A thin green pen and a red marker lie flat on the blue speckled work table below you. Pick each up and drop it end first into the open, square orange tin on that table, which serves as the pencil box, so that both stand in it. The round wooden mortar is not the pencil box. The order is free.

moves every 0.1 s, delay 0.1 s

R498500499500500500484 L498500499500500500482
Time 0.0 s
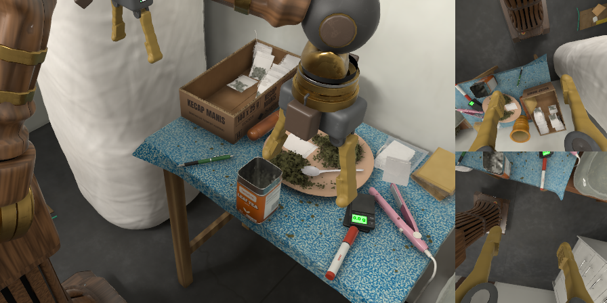C544 R527606347498600499573500431100e451539358 L456617442500600500427500569100e384570466

R501505502 L500503498500501500500
R506514506500499499468 L502510498500503500465
R513528514499498499500 L506522498500505500500
R520541521499497498482 L510534497500508500477
R525550526499496498500 L513542497500510500500
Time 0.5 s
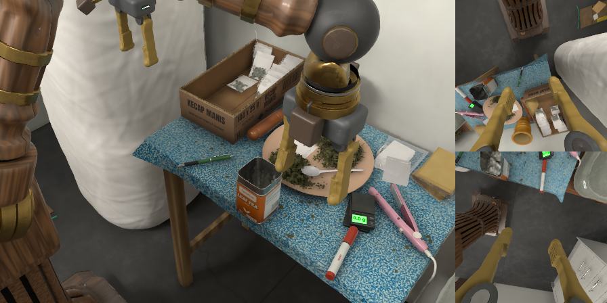C544 R529612350499600498574500432065e453540360 L458621442500600500430500571060e385571466

R527555528499496497478 L515548497500512500473
R527556528499496497500e541539526 L515550496500512500500
R527556528499496497500e540543526 L515550496500512499500
R527556528499495497500e540547525 L515550496500512499500
R528556528499495497500 L515550496500512499500
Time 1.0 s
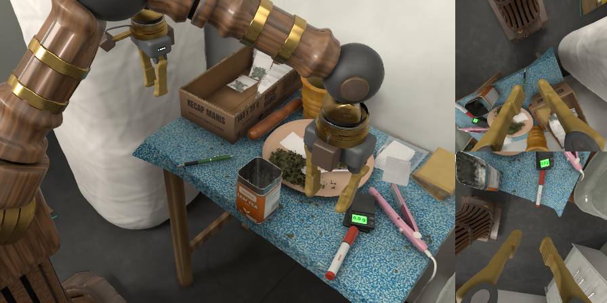C544 R541635362502600496577496437036e465550367 L464641441500600500443500582026e392582467

R527556529499495497500 L515550496500512500500
R527556529499496497500 L515550496500512500500
R527556529499496496500 L515550496500513500500
R527556528499496496500 L514550496500513499500
R527556528500496497500 L514549496500512499500
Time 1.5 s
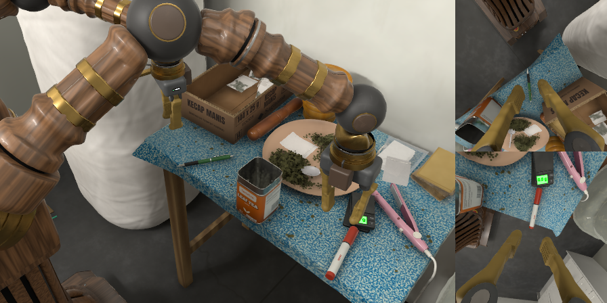C544 R552656373505600494581492441036e478567373 L471661440499600500456500590026e399595464

R526556528500496497500 L513548497500512499500
R523550525500496497500 L511542497500510499500
R518540520 L508533497500508500500
R511526513500497498500 L504520498500505499500
R504513506 L501509498
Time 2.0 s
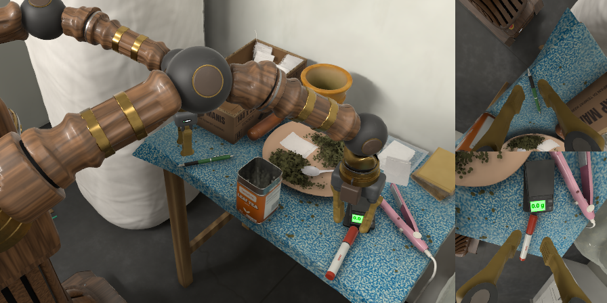C544 R564679385509599493584489446036e488590376 L477681439499600500473500596026e404607458

hold
hold
L498499499501500500500
hold
hold
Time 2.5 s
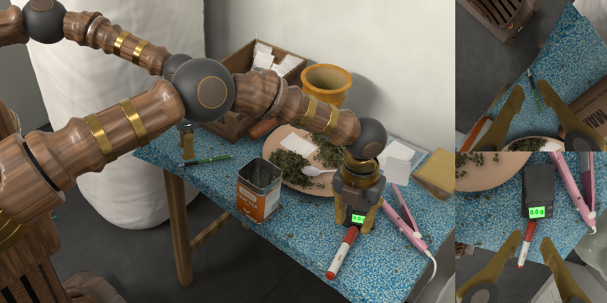C544 R565682386510599493584488447036e489594376 L478682439500600500474500597026e405609457

L497499499500500500500
hold
R497498498
R496497498
hold
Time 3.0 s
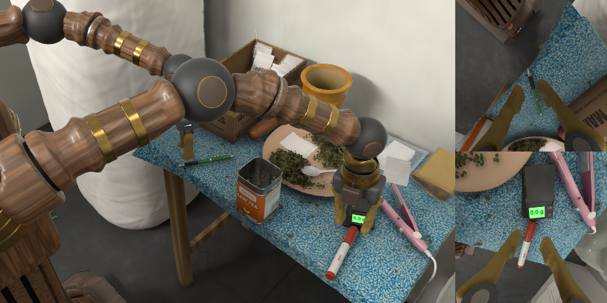C544 R565682386510599493584488447036e489594376 L478682439500600500474500597026e405609457

hold
R497499498
hold
hold
R497505498 L498505499
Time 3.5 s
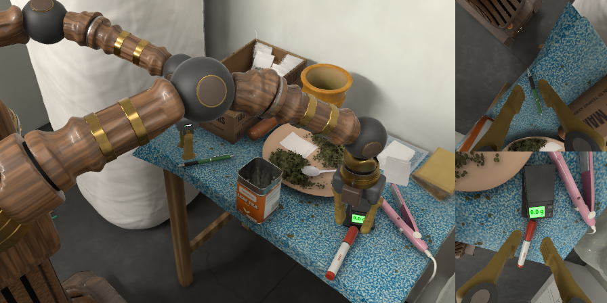C544 R565682386510599493584488447036e489594376 L478683439500600500474500597026e405609457

R498513498500501500500 L498513499500501500500
R499523498 L498524499
R500528497 L498530499
R499525497 L498527499
R498519497501501499488 L497521499
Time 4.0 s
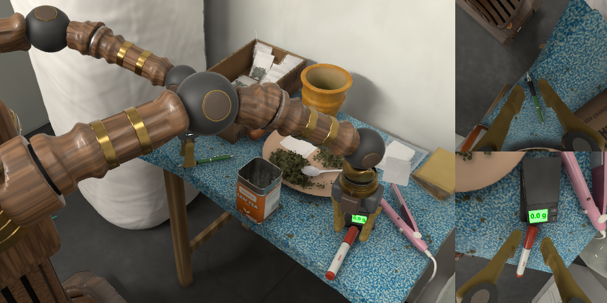C544 R566689386509599493584488447036e490600376 L478691439499600500475500597026e405613456

R497511498 L497511499
R496505498
R496501498500500500500 L497504499500501500500
hold
R497501498500500500476 L497504499500501500490
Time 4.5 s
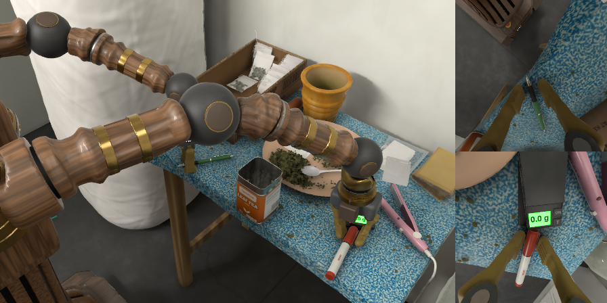C544 R566693386510599494583488446024e491604375 L478694439500600500475500597026e406616455

L497504499500500500490
L497504499500500500490
L498503498500500500483
hold
hold
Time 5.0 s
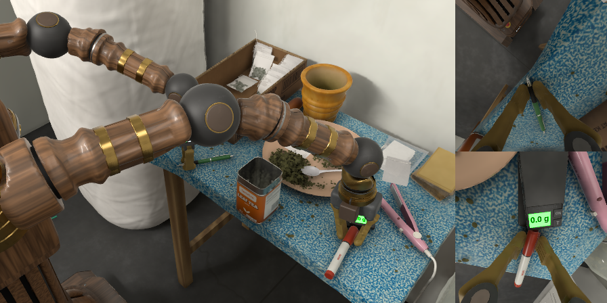C544 R566693386510599494583488446019e491604375 L478694439500600500475500597008e406616455

hold
hold
hold
hold
R497492498503500498500e500510501 L498497498497498500500
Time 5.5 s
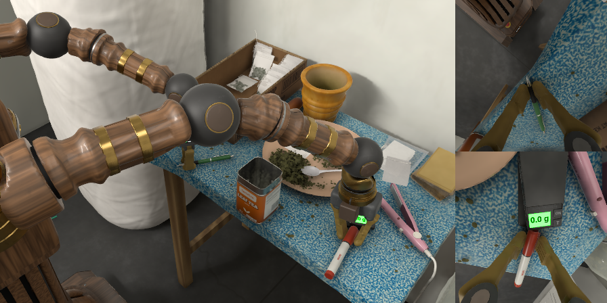C544 R566693386510599494583488446019e491604375 L478694439500600500475500597007e406616455

R497482499507500497500 L498492498494495501500
R496467502513499494500 L498484497490490501500
R493454504518500493500 L497475497486487501500
R489449507521500492500 L496471497484484501500
R484448510522500491500 L497470497483484501500
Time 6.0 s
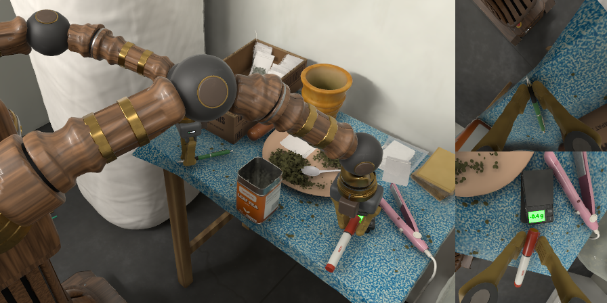C544 R565683387516598508583491445019e489592374 L478689439499599488465511593007e405616457

R480449513522499491500 L497470497483483501500
R478449514522499491500 L498470497483484501500
R477449514522499492500e492462461 L498470496483484501500
R477449514522500492500e493469456 L500471495483484501500
R477449514522500492500 L502473492483483501500
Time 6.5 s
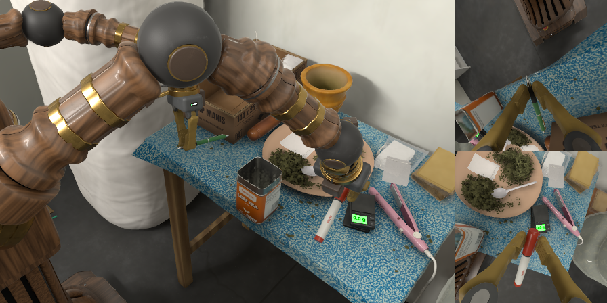C544 R557662393528588539583498444019e484565356 L478677438503593464444531576007e400615464

R477449513521500492500 L504475489483483502500
R478449513522499492500 L508477486483484502500
R477449513522499492500 L510478484483484501500
R477450513522499491500 L512479482483484501500
R477452512522499491500 L512480482483483501500
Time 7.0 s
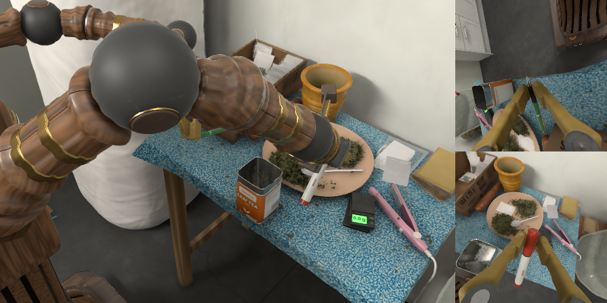C544 R548641400537568563583506445019e480556326 L482667433512582444427546551007e398615467

R477458512522499491500 L513479482483483501500
R477466511521499492500 L514479482483483501500
R477477510522500491500 L514479482483484501500
R476486504522500491500 L513480483483484501500
R479501498522502494500e515616469 L511482485485485501500
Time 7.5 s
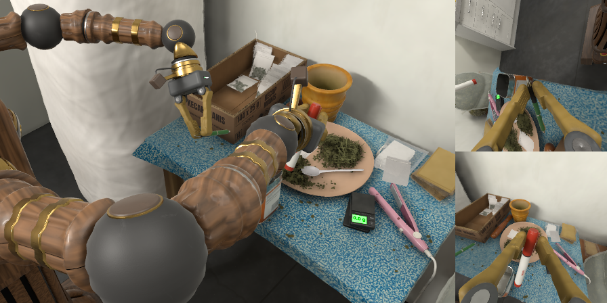C544 R539628406543540581585512449019e482577295 L489659426526567430418553520007e397618468

R482502497519501492500e508586486 L510483486487487501500e503508493
R486507494517501493500 L509484487488488501500e504507493
R487509493514500493500 L510483486487487501500e503508494
R485511497512498495500 L512481485485485501500
R487509499 L513480484484484501500
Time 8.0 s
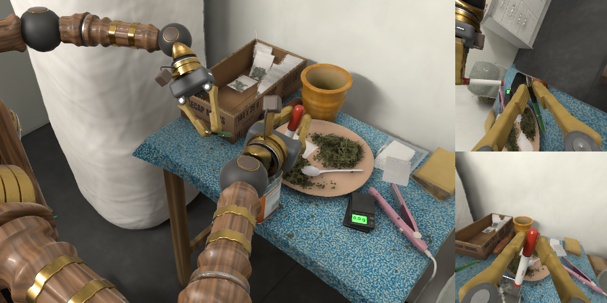C544 R533631408547514587586516451019e485612285 L494652421539553424415553493007e396621469

L514479484483484501500
L514479484483483501500
L514479485483484501500
R498496496500500500500 L512482486486486501500
L508486489489489500500
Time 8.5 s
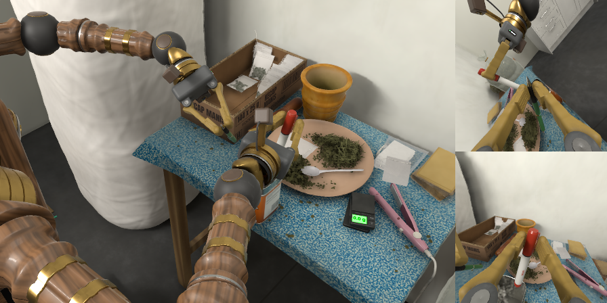C544 R531633409546510588587516453019e485612285 L501644415556535425420545461007e394624470

R498496496 L504491493
hold
L499497498499499500500
hold
hold
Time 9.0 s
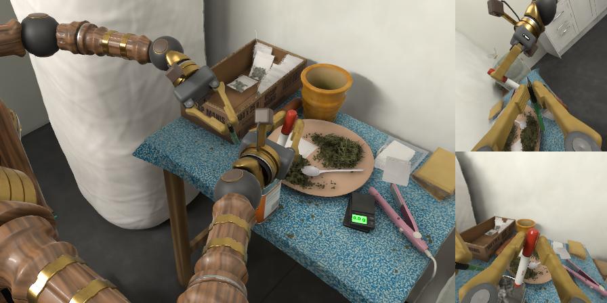C544 R531633408546509589587517453019e485612285 L503641413561529427423542452007e394625470

hold
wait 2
R498496496 L497499498
hold
L497498498
hold
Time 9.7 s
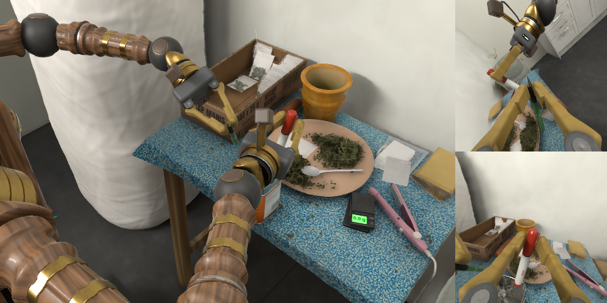C544 R531633408546509589587516454019e485612285 L503641412561529427423541452007e394625470

hold
hold
R496506496
R494517496
R492535497
R489546497
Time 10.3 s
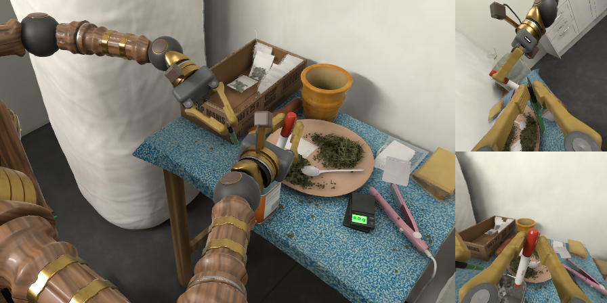C544 R530636408546509588587516453019e485612285 L503641412561529427423541452007e394624470

R488551498
R488549498e523494534
R490540498e521497533
R492530498
R495516498
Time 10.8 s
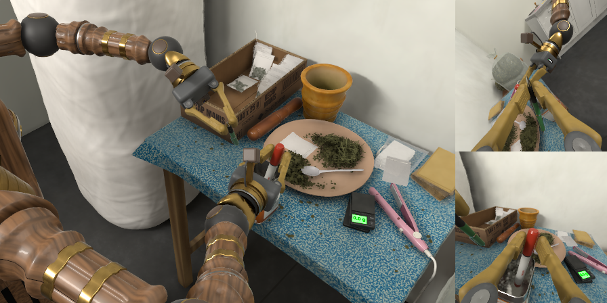C544 R526655408546509588587516453019e489611292 L503641412561529427423541452007e394625470

R497507499
hold
hold
R499499498
hold
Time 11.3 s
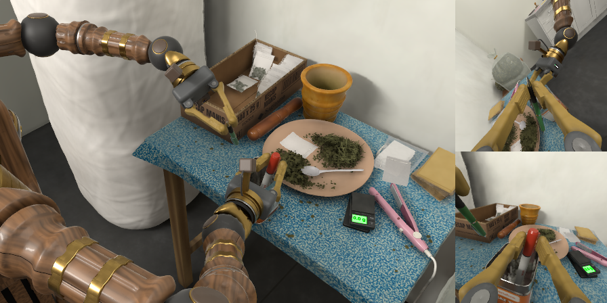C544 R525660408546509588587516453019e491611295 L503641412561529427423541452007e394625470

R499499498500500500519
hold
hold
hold
hold
hold
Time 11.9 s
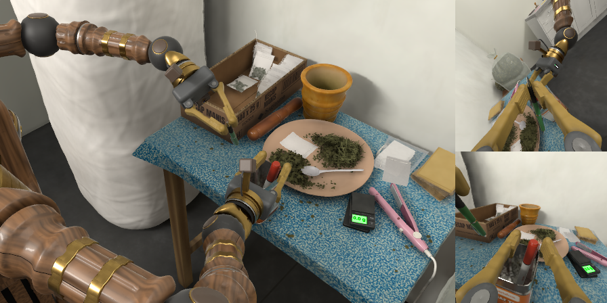C544 R525660408546509588587517453038e491611295 L503641412561529427423541452007e394625470

R497496494 L499497498499498500500
R493491486 L501495496497496500500
R487484474500500500521 L505491492494493500500
R481477461e468514458 L509486489490490501500
R475475451500500500540e453522448 L511482486487487501500
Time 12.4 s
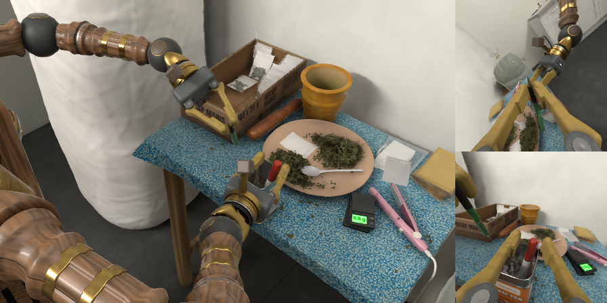C544 R524658405546510588587516453038e487613289 L504640412564527428424540448007e394625470

R472474446500500500540 L512480485485485501500
R472479449500500500540 L512480485484484501500
R477483458500500500540 L513478485484484501500
R483488471500500500540 L513478485484484501500
R491493483501500500538 L512479484485485501500
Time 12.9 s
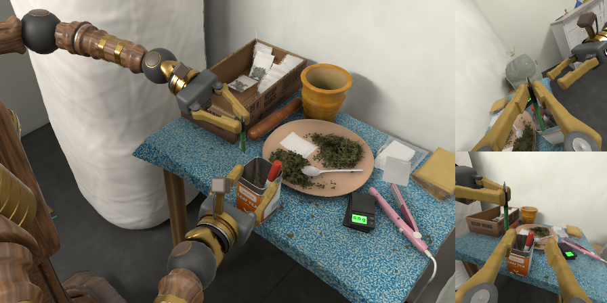C544 R513649385546510588587516453063e460623266 L510633406577514438436525427007e396621469

L510481486486486501500
L508484488489489500500
L505488492492492500500
hold
hold
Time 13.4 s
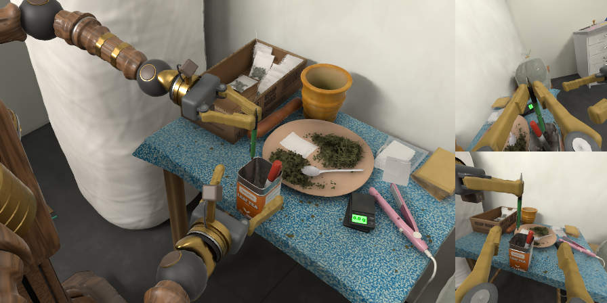C544 R511647381546509588587517453100e454624263 L515627402587505451451509413007e401611464

hold
hold
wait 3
R500501498 L497496497
hold
hold
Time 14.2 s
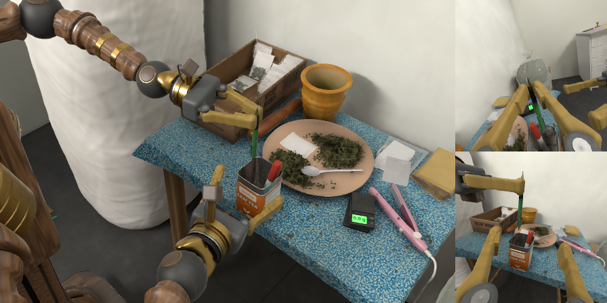C544 R512647381546510588587517453100e454625263 L515626401588504452452507412007e401610463

hold
R499499498
hold
L498499497
L498505498
L497515498
L497529500
L497541501
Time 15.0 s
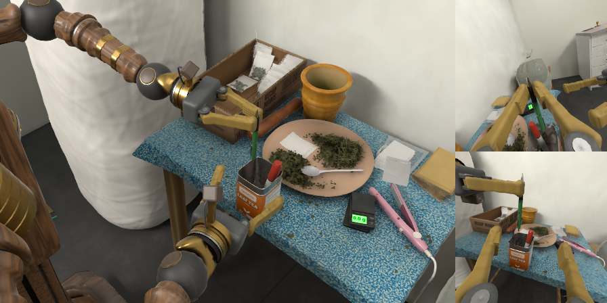C544 R512647381546509588587517453100e454625263 L515629401588504452452508413007e401612463

L497550503
L496553503500500499500
L496550503
L496545503e485576469
L496535502e488558470
